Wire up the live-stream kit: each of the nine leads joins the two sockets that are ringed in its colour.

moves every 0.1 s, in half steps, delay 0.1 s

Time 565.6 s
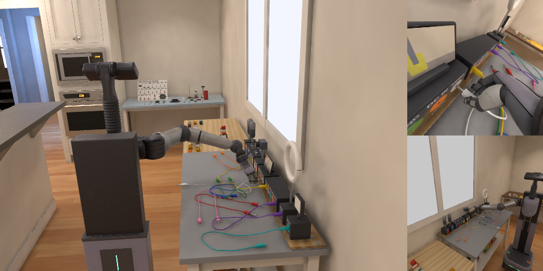C517 R560682637538591517515512402008t514528605i518549606m503548606r490540601e466620655

R513498499t504537479i498476488r501497499
R516498500500500500500t504538479
R519498500m502487494
R520498502
R520498502
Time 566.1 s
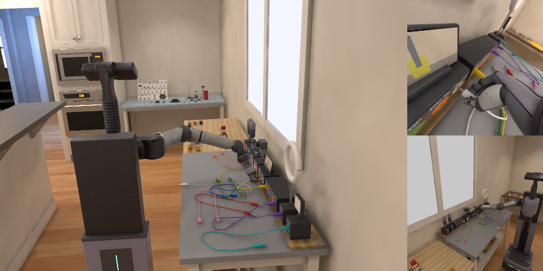C517 R562682637537591517515512402007t513528605i518549606m502548606r490540602e469621654

R518496503
R523498503
R526498505
R529498506
R532498506
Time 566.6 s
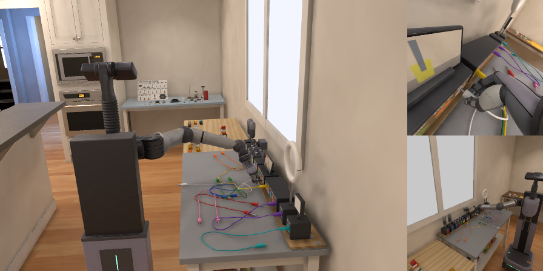C517 R563682638536592517515512402008t511528605i517549606m501548606r490541602e471622653

R534498505
R532498506
R527496507
R528496509
R533496508
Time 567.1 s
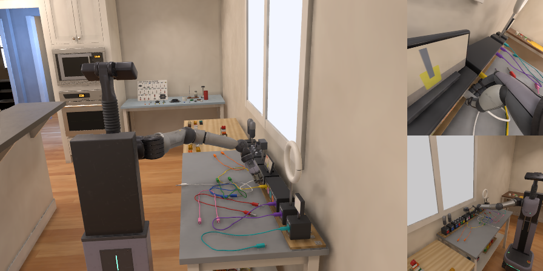C517 R567682638536592516514512402008t509529605i517549606m501549607r490542603e474623651

R536496509
R505504501500500500500
hold
hold
hold
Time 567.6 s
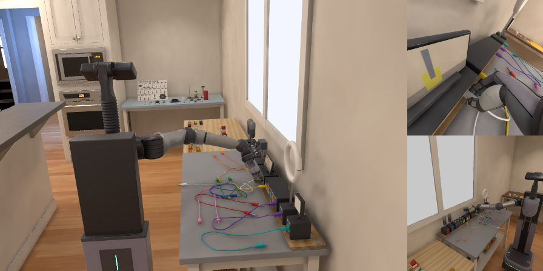C517 R567683638536592516513512402008t509529605i517549606m501549607r490542603e474623651

hold
hold
R500504500
R492504498
hold
hold
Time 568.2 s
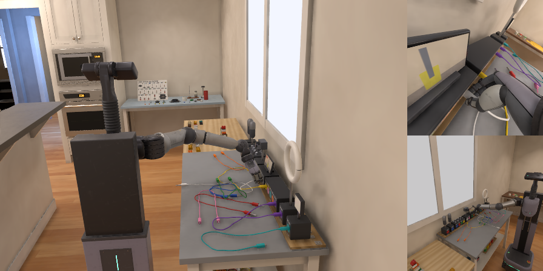C517 R566683638536592516514512402008t510529605i518549606m502548607r490542603e473622652

R495502499
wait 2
Rt506535482i498478490m502488493r500497498
R496504498t503520492i499489495m501496496r500504499
Rt502501498i499502498m500505498r499511500
R495502499t501494500i500507499m500507499r499513500
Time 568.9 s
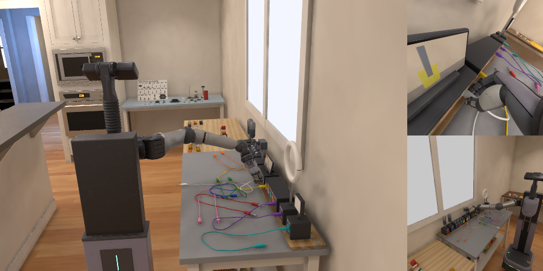C517 R566683638536592516514512402009t512528605i518550606m502549606r490544602e472622652

Rt501493500i499506500m501507500r500510500
R493494497t500494500i500505500r500506500
R485482498t500498500i500501500m501501500
R472470496r500501500
R448458491t500501500
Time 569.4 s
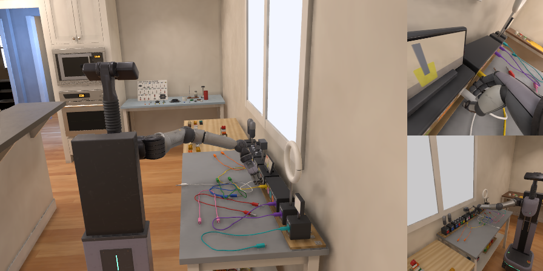C517 R564681637536592516514512402022t513522604i518556605m503556605r489556602e470621653

R426452489
R405458489
R397472492
R405486494
R420494495
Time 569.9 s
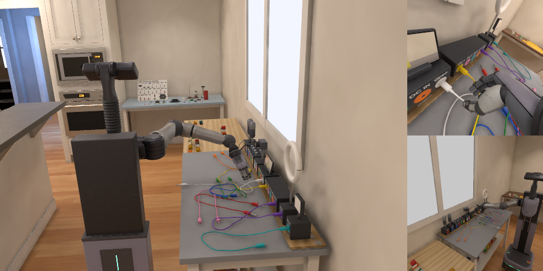C517 R546674636536592517514512402021t513522604i518556605m503556605r489556602e453613659

R449498496
hold
hold
hold
hold
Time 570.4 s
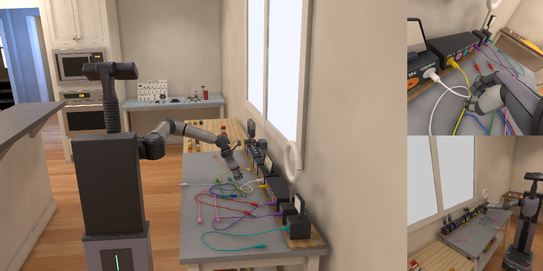C517 R540674635536592516514512402021t513522604i518556605m503556605r489556602e447612660

hold
B502500500
B509500500
B519500500
B529500500
B538500500
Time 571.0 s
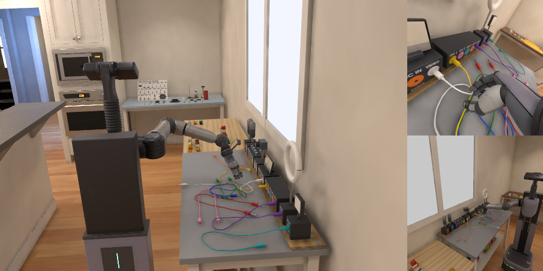C517 R540674642536592517514512402021t513522604i518556605m503556605r489556602e447612667

B547500501
B554500501
B560500501
B564500500
B567500500
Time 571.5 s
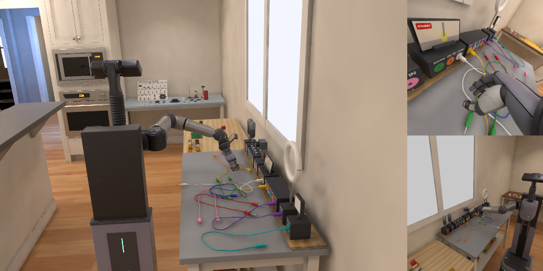C517 R538674672536592516514512402021t513522604i518556605m503556605r489556602e446612697

B569501501
R497498499 B570501501
B568500501
B565499500
B561500500
